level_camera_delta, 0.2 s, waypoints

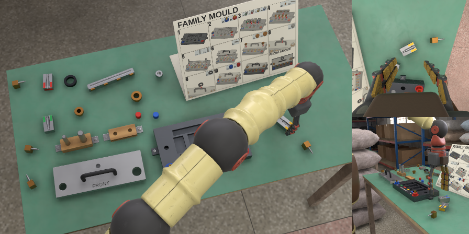R 348 1336 587, -1 100 0, 37 0 -93, 78. Base. Camera 1433, 1 91 41, 100 -1 0

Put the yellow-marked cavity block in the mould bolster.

R522510515501465499500 B500500500
